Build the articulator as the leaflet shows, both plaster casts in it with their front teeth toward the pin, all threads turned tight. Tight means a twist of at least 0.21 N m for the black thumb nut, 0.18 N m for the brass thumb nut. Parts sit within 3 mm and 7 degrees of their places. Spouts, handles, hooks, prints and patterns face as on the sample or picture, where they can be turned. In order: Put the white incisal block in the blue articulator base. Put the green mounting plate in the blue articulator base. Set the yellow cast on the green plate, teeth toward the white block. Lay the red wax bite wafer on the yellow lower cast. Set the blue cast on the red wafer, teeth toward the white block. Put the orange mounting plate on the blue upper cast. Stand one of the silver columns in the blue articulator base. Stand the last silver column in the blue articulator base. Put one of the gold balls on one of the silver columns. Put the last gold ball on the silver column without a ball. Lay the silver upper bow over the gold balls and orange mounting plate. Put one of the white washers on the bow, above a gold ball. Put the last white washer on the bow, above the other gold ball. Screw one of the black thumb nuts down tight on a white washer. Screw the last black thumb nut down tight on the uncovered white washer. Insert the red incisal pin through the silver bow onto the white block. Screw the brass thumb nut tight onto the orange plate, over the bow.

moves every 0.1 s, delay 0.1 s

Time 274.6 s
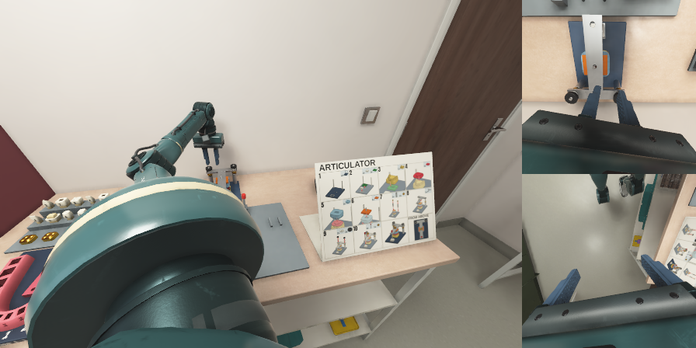C533 R597539240500600501450499587110e593498166 L449591411499600501400499503029e431559341 E560532

L539498460e488505489
L539501460e490503491
L539504461e493504493
L539508461e497505496
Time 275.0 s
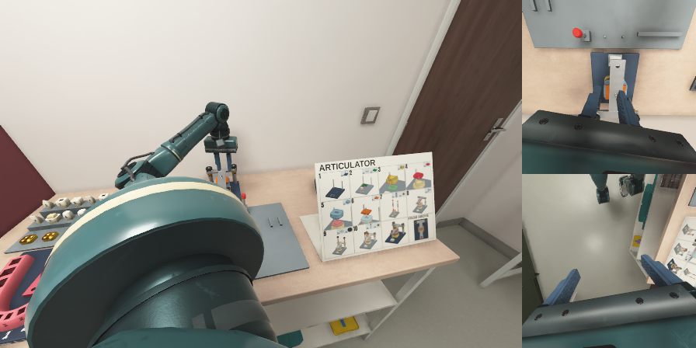C533 R597539240500600501450499587110e593498166 L463590397499600501400499502029e426562337 E560532

L538513463e498504497
L534518466
L523522476
L513522487
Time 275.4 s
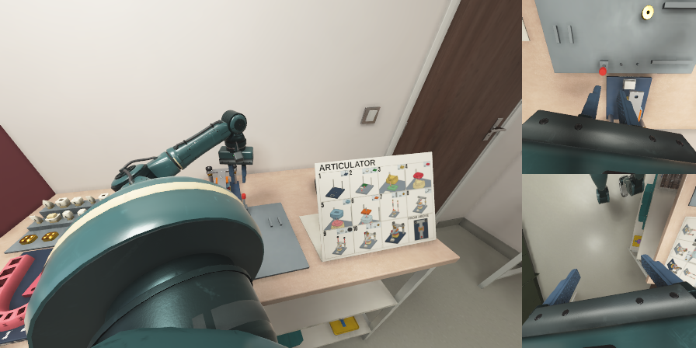C533 R597539240500600501450499587110e593498166 L480594380499600501400499502029e425564335 E560532

L505516495
L502508499
L500503500
L500501500
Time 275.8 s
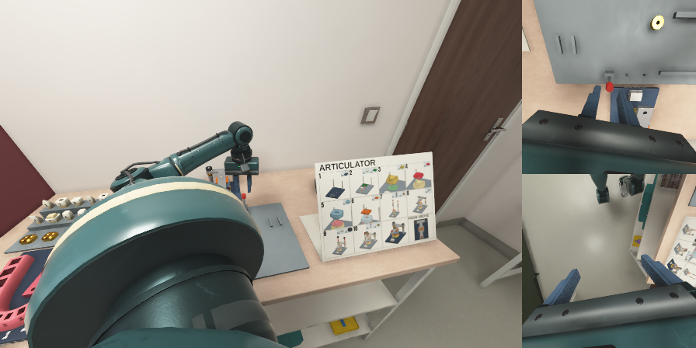C533 R597539240500600501450499587110e593498166 L484601377499600500400499502029e425565334 E560532

hold
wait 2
L500506500
L499511499
L499516499
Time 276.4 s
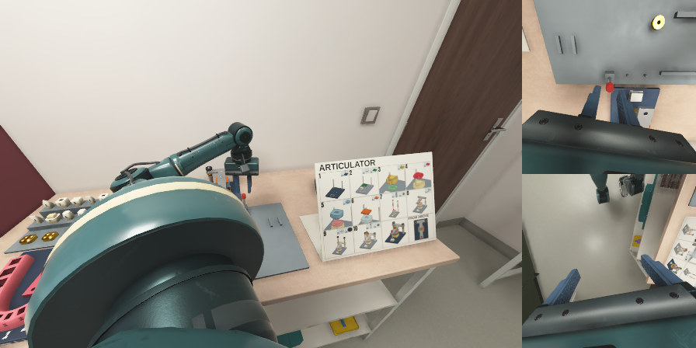C533 R597539240500600501450499587110e593498166 L484601377499600500400499502029e425565334 E560532

L500516500
L500513500
L500506500
hold
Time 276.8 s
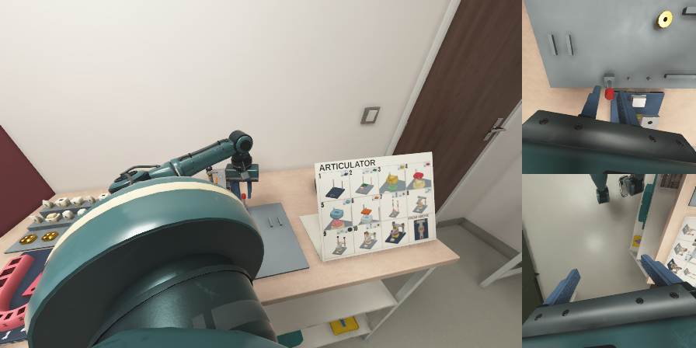C533 R597539240500600501450499587110e593498166 L483608377499600500400499502029e424566333 E560532

L500500500
L500500500500500500479
hold
hold
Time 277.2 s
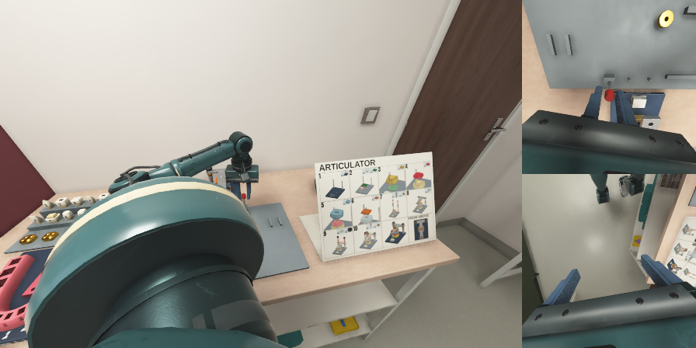C533 R597539240500600501450499587110e593498166 L483608376499600500400499502020e424567333 E560532

hold
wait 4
L500494500
L500487500
L500477500
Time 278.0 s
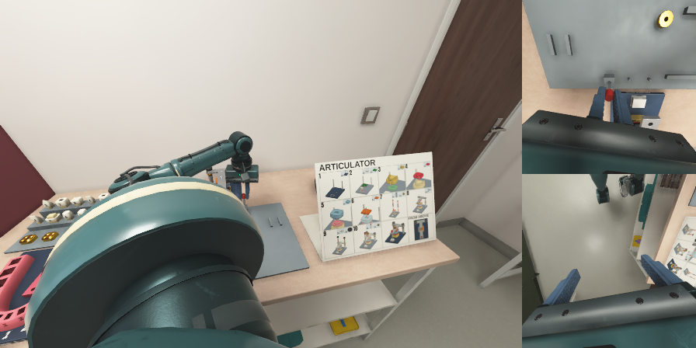C533 R597539240500600501450499587110e593498166 L483608376499600500400499502015e424567333 E560532

L497469501500499500500
L488465506500497500500
L478464511500494500500e499495501
L469467515500492500500e495489499
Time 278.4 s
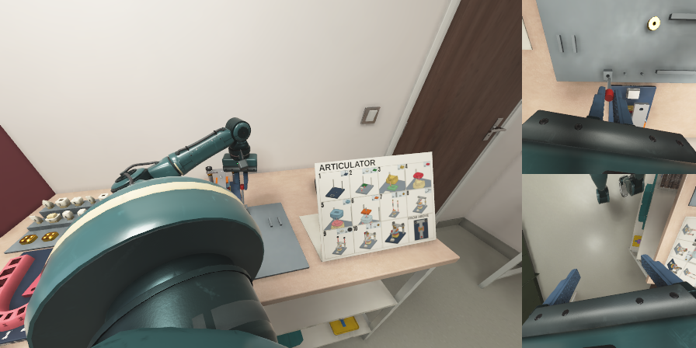C533 R597539240500600501450499587110e593498166 L481596377499600500400499500015e425566334 E560532

L465471517500490501500e490481497
L463477518500490501500e489479496
L466485517500491501500e491486495
L475497513500493500500e495497496
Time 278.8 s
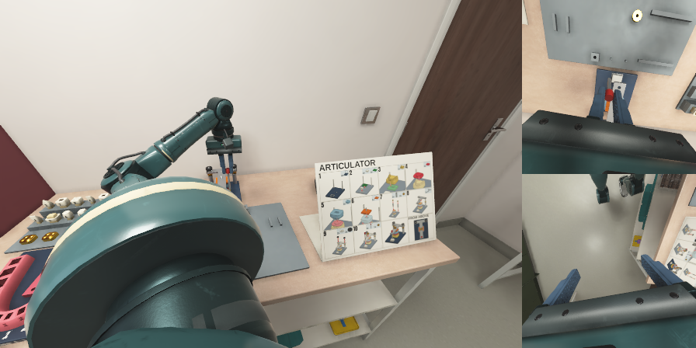C533 R597539240500600501450499587110e593498166 L468583384500600500401499487015e422559333 E560532

L486507507500496500500e498505497
L495509503e499507497
L499505501
L500502500
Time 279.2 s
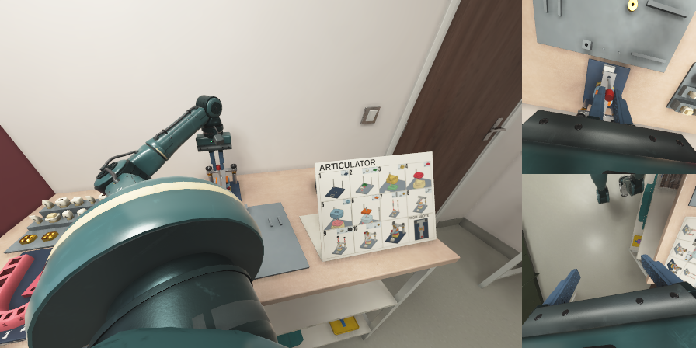C533 R597539240500600501450499587110e593498166 L460584388500600499402500480015e421559332 E560532

hold
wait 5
L500501500
L501503500
L501505500
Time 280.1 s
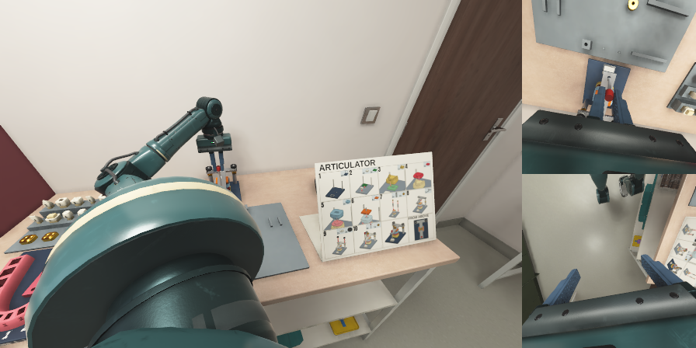C533 R597539240500600501450499587110e593498166 L460585388499600499402499481015e421560332 E560532

L500506500
L500506500
L500505500
L500505500
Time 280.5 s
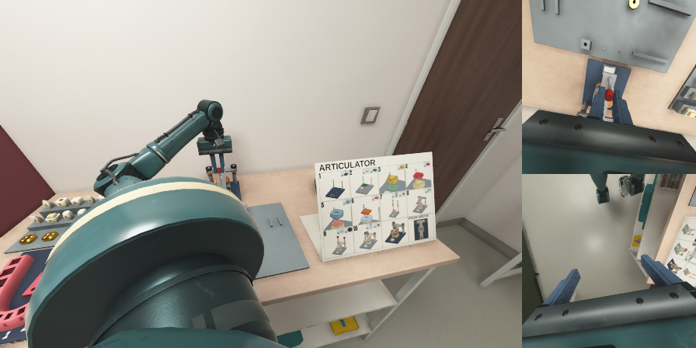C533 R597539240500600501450499587110e593498166 L460587388499600499402499481015e420560331 E560532

L500506500
L500505500
hold
hold
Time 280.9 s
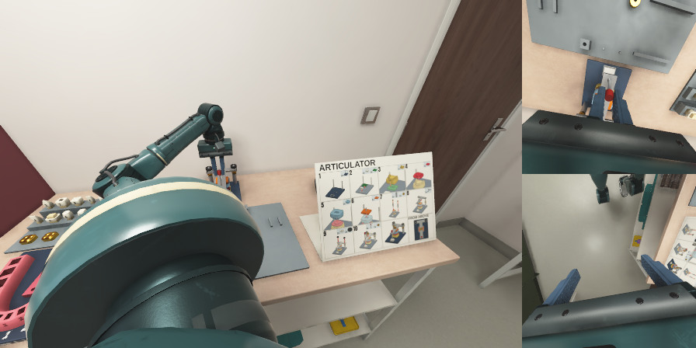C533 R597539240500600501450499587110e593498166 L460589388499600500402499481015e420561331 E560532

hold
L500505500
L500512500
L500521500
L500527500e499511495
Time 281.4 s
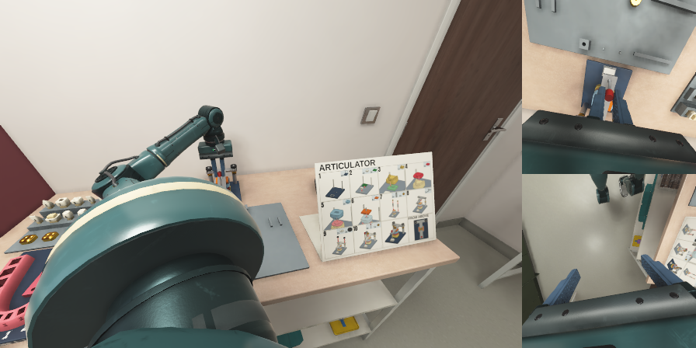C533 R597539240500600501450499587110e593498166 L460592388499600499402499481015e420561330 E560532

L500526500e500513495
L500520500e499508496
L500512500
L500506500
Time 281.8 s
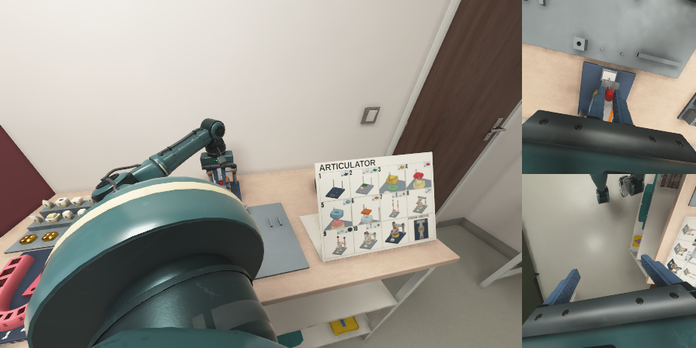C533 R597539240500600501450499587110e593498166 L460602388499600499402499481015e419565328 E560532

hold
hold
L501500500501500500512
hold
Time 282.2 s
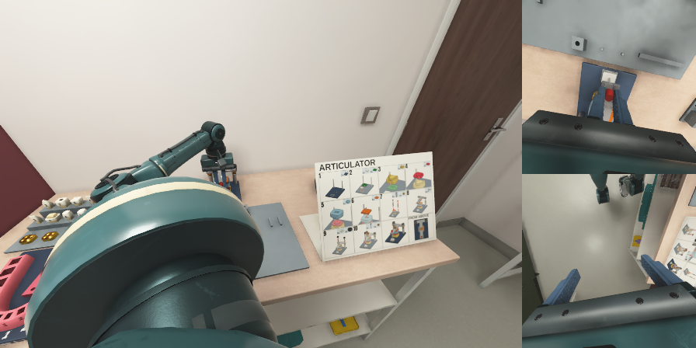C533 R597539240500600501450499587110e593498166 L460603388499600499402499481015e419565328 E560532

L500500500500500500500
hold
hold
hold
L500493500
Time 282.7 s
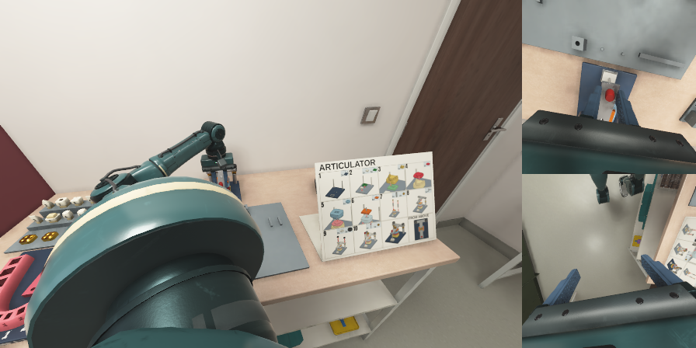C533 R597539240500600501450499587110e593498166 L460603388499600500402499481027e419565328 E560532

L500487499
L501484493500498500500
L502486485500496500512
L502496470500493500500
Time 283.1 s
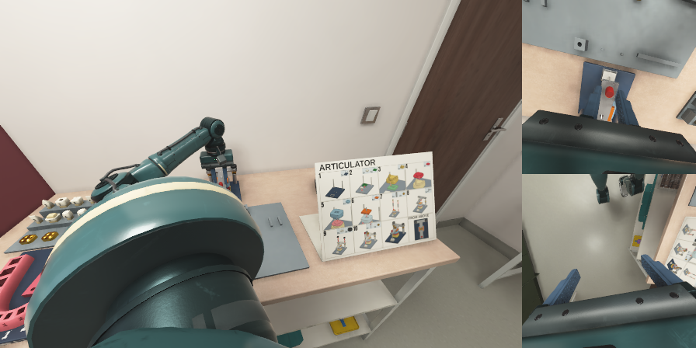C533 R597539240500600501450499587110e593498166 L461599387500600500402499480027e419565328 E560532

L503507457500489500500
L504515450500487500500e486519469
L505519448499487500500
L504523449499488500500
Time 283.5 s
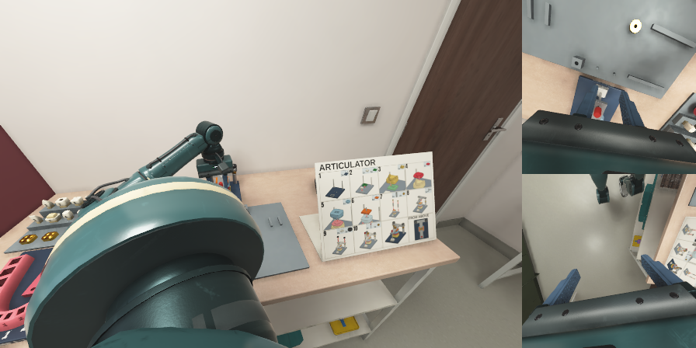C533 R597539240500600501450499587110e593498166 L462600371499600501406500466039e415572319 E560532

L504525451499488500500
L504527453499489500500
L504528458499490500500
L503526470500493500500
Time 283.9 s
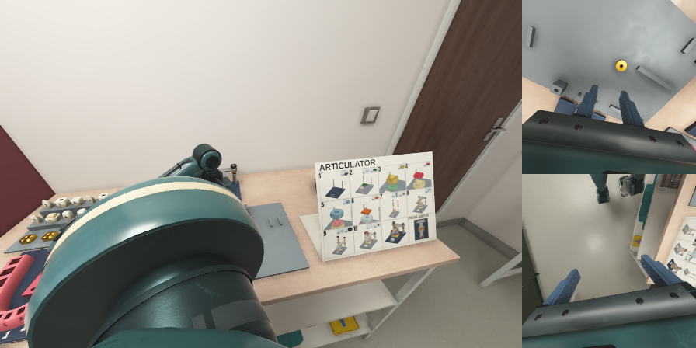C533 R597539240500600501450499587110e593498166 L464610351499600500413499451039e410579304 E560532

L502522483500496499500e497503480
L501515494
L500508499
L499503500
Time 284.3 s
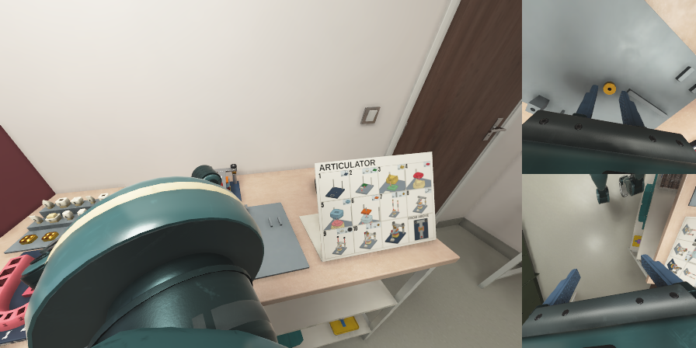C533 R597539240500600501450499587110e593498166 L465619342500600500417500445039e409582294 E560532

hold
L500500500
hold
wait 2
L500502500500497500500
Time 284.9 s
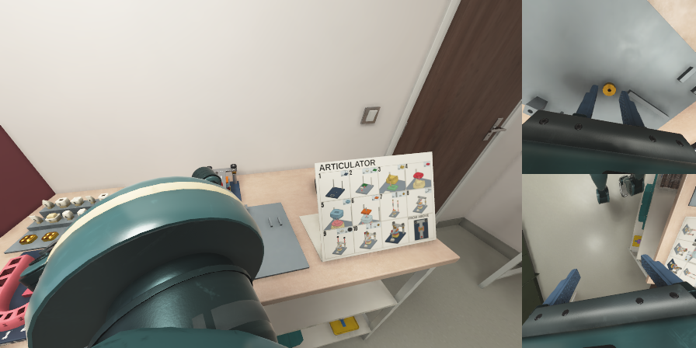C533 R597539240500600501450499587110e593498166 L464620342500600500417500445039e409582294 E560532

L500505500500494501500
L499507501500491501500
L499508501500490500500
L500509500
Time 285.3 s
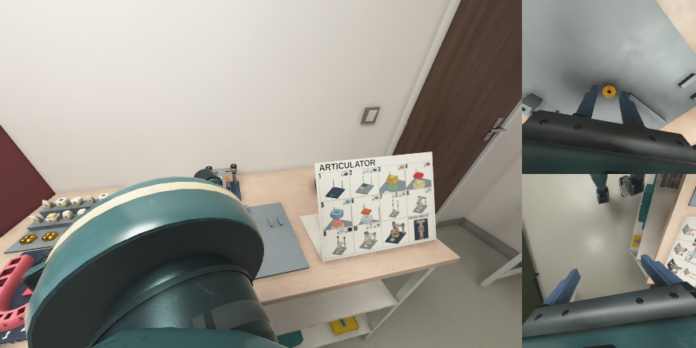C533 R597539240500600501450499587110e593498166 L464622342499600500422499437039e409583294 E560532

L500510500
L500508500500499500500
L500505500
L500501500500500500500
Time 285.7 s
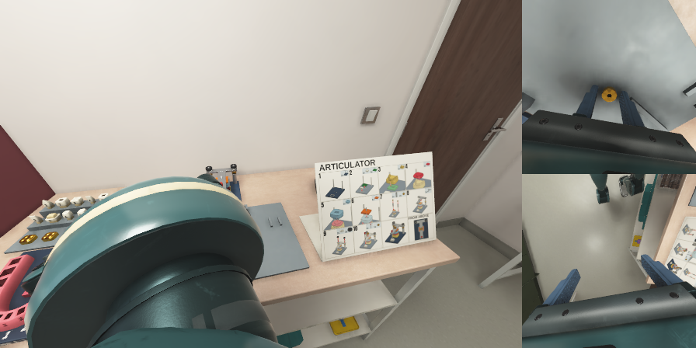C533 R597539240500600501450499587110e593498166 L464626342499600500425499434039e410585292 E560532

L500500500
hold
L500500500500500500479
hold
hold
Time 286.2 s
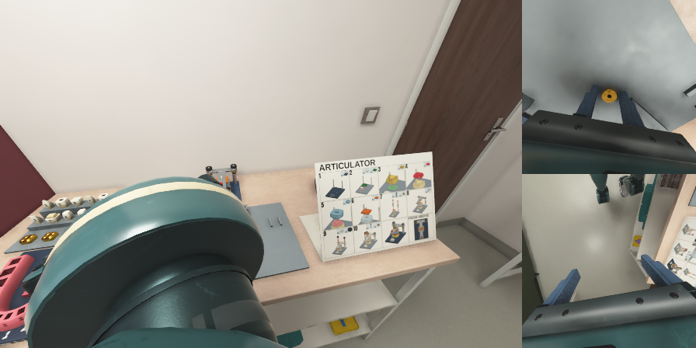C533 R597539240500600501450499587110e593498166 L464626342499600500425499434034e410585292 E560532

hold
hold
hold
L500494500500500500490
L500486502
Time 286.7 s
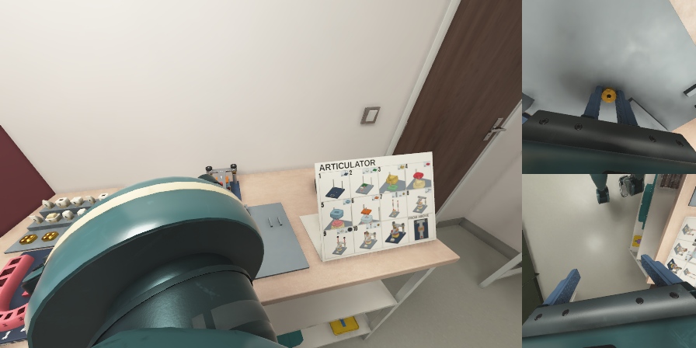C533 R597539240500600501450499587110e593498166 L464626342499600500425499434024e410585292 E560532

L499474507500498500500
L498465514500495500500
L497463525500491500500e504491531
L496464534500488500500e501478537
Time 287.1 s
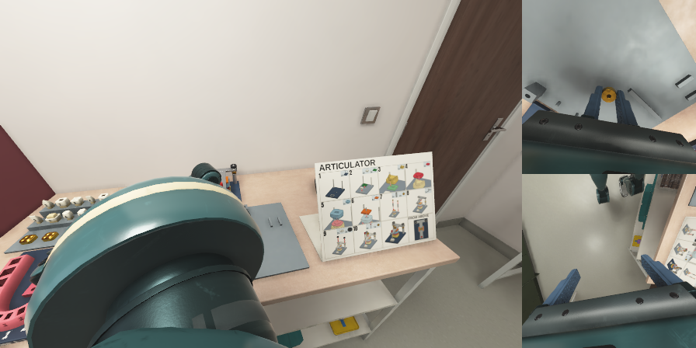C533 R597539240500600501450499587110e593498166 L464616345500600500427500431024e411584297 E560532

L495468540500486500500e503476538
L495472544500485500500e508481536
L495476546500484500500e511485534
L495479548500483500500
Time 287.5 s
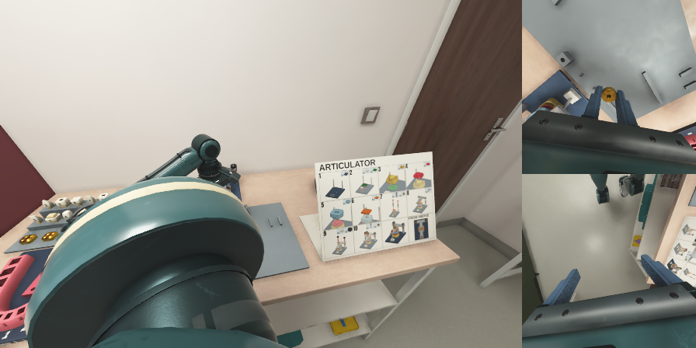C533 R597539240500600501450499587110e593498166 L462603361500600499442499419024e412576312 E560532

L494484549501483501500
L494486550501482501500
L494489551501482501500
L494493551501482500500
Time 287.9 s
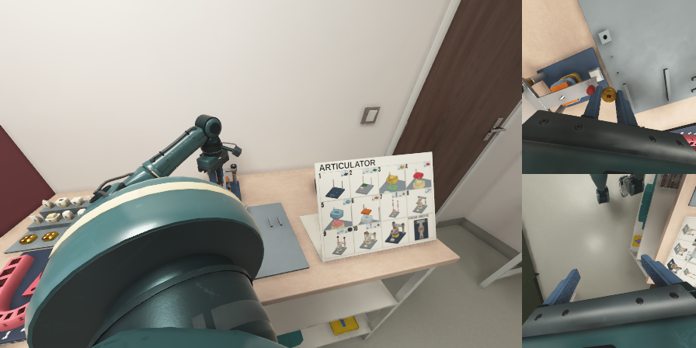C533 R597539240500600501450499587110e593498166 L460595381500600499464499407024e418569326 E560532

L494500550501482500500
L494506545501484501500
L495512532501489501500
L497516518501494501500
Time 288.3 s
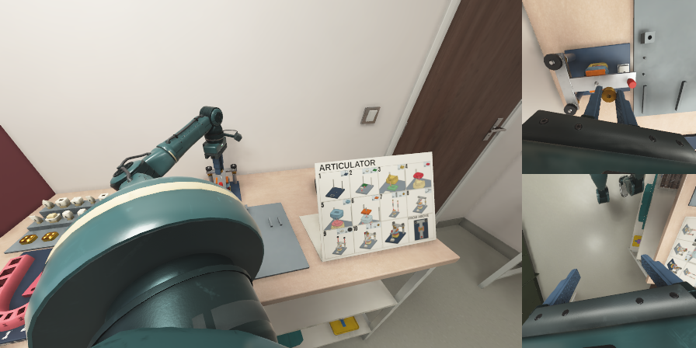C533 R597539240500600501450499587110e593498166 L458594401500600499488499401024e426560337 E560532

L498514507
L500508502
hold
hold
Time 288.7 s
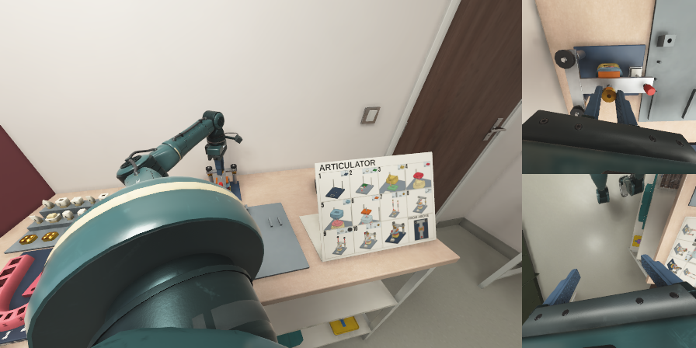C533 R597539240500600501450499587110e593498166 L457599406499600500494500400024e428559339 E560532

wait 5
L500501500
L500503500
L500505500500500499500
L500505500
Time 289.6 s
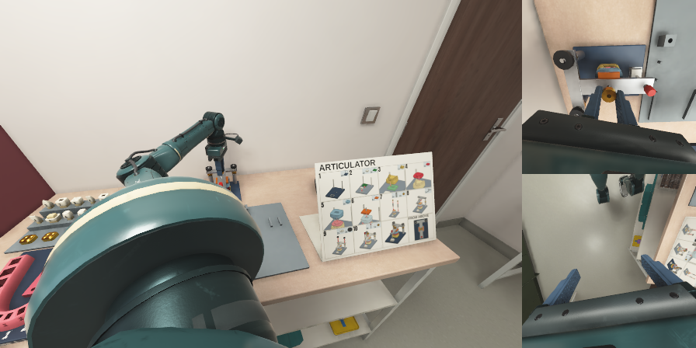C533 R597539240500600501450499587110e593498166 L457600406499600500493500400024e428559339 E560532

L499505500
L500506500
L500506500
L500506500
